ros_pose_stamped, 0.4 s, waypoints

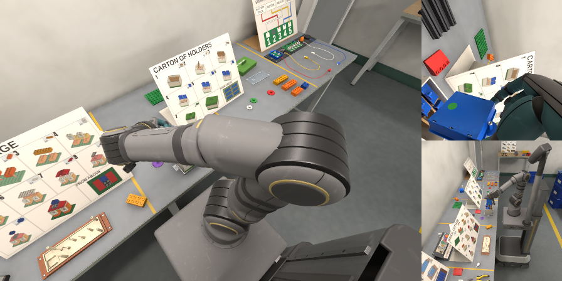R 332 -14 1018, -16 -61 -78, 96 -26 1, 37, tips 13 5 104, 13 73 105, 5 36 59. Base. Head -40 55. Camera -6 112 1467, 44 -37 -82, -64 -77 0
pose: {position: {x: 0.3324, y: -0.0144, z: 1.0178}, orientation: {x: 0.750, y: 0.570, z: -0.262, w: 0.209}}
gripper: {position: 0.0373}
thumb: {thumb_x: 0.0129, thumb_y: 0.0049, thumb_z: 0.1041}
index: {index_x: 0.0128, index_y: 0.0732, index_z: 0.1050}
middle: {middle_x: 0.0053, middle_y: 0.0364, middle_z: 0.0594}
base: {forward: 0.0000, left: 0.0000, turn_left: 0.000}
head: {pan: -0.698, tilt: 0.958}

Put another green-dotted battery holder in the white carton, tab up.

pose: {position: {x: 0.3019, y: -0.0518, z: 1.0100}, orientation: {x: 0.881, y: 0.331, z: -0.316, w: 0.119}}
gripper: {position: 0.0337}
thumb: {thumb_x: 0.0129, thumb_y: 0.0074, thumb_z: 0.1041}
index: {index_x: 0.0129, index_y: 0.0705, index_z: 0.1051}
middle: {middle_x: 0.0053, middle_y: 0.0364, middle_z: 0.0602}
base: {forward: 0.0006, left: -0.0010, turn_left: 0.000}
head: {pan: -0.710, tilt: 0.958}
